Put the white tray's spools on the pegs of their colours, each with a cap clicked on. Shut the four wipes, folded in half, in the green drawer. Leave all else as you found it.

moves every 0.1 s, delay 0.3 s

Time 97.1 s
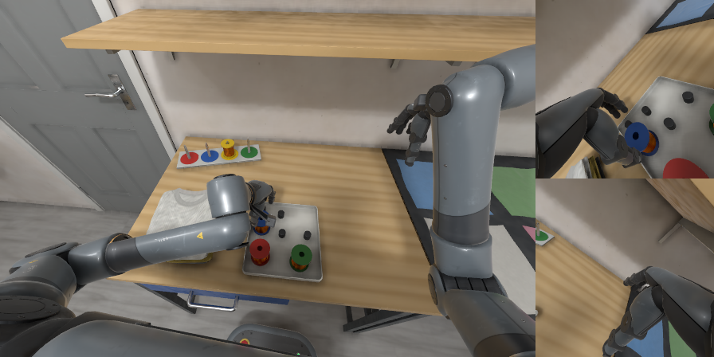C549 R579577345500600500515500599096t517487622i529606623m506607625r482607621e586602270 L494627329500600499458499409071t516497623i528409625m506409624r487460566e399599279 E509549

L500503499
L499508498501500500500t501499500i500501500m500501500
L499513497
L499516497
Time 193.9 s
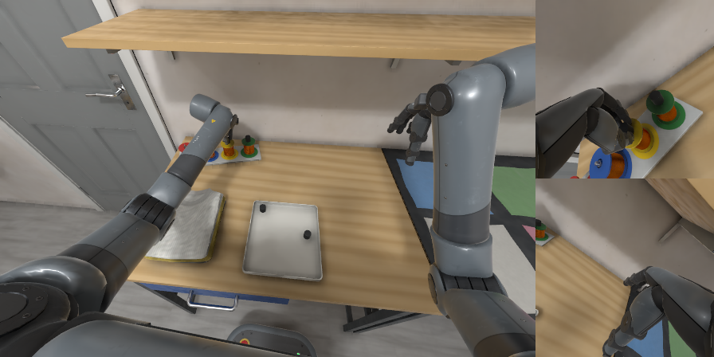C548 R579577345500600501515500599096t517487622i529606623m506607625r482607621e586602271 L457628414500600501492501400012t516467623i525439624m506438624r486457556e434595305 E509549

hold
L499514500
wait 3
L500515500
hold
hold
L500514500
L499511500
L499508500
L500506500
L500503500
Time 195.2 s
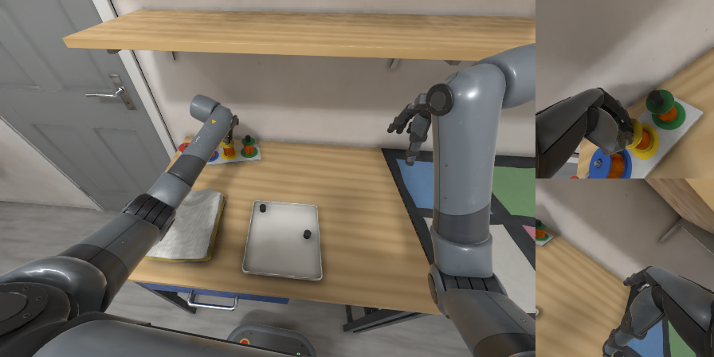C548 R579577345500600501515499599096t517487622i529606623m506607625r482607621e586602271 L457628415500600502492502400012t516467622i525440624m506438624r486457556e434595305 E509549

L500500500
L500498500
L500496500
L500495500t503480493i499508497m500510496
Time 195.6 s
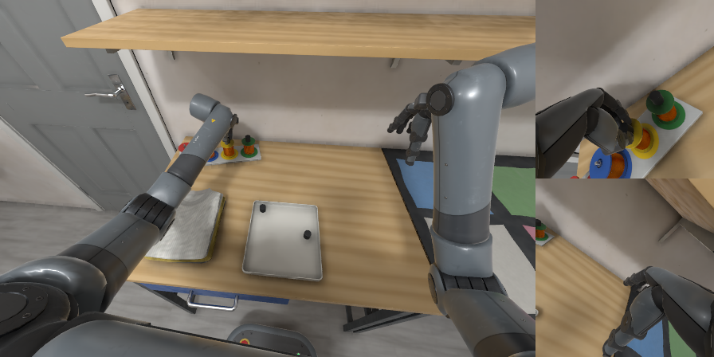C549 R579577345500600500515500599096t517487622i529606623m506607625r482607621e586601271 L457628414500600501492501400012t516467623i525439624m506438624r486457556e434595304 E509549

L500494500
L500495499t503477491i499510496m500511495
L500496500t503474490i499512496m500513494
L500497500t504473489
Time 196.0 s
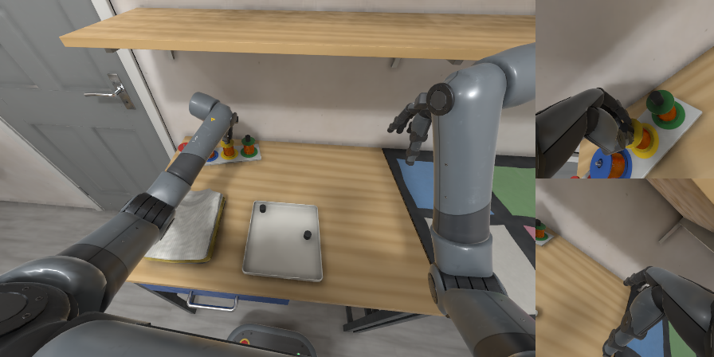C549 R579577345500600500515500599096t517487622i529606623m506607625r482607621e586601270 L457628413500600499492499400013t516468623i525439624m506438624r486457556e434594304 E509549

hold
Li499513495
hold
hold
L500499499
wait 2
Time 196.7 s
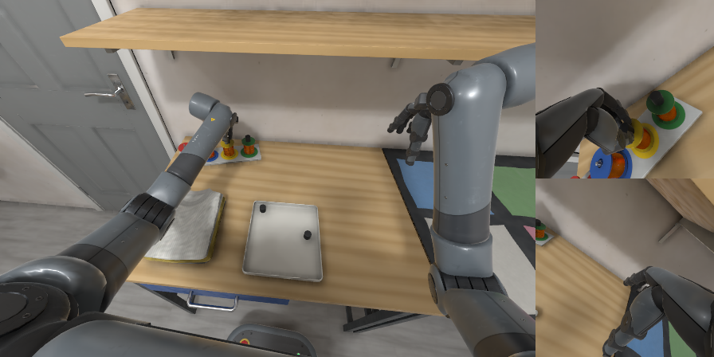C549 R579577345500600500515500599096t517487622i529606623m506607625r482607621e586601270 L457628413500600500492500400012t517467623i525439624m506438624r486457556e434595304 E509549

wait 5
Lt502476491i499511496m500512494
Lt501489497i500505499m500506498
Lt500501500i500499500m500499500
hold
Lt500501500i500498500m500498500
Lt500502500i500498500m500498500
Lt500504500i500497500m500497500
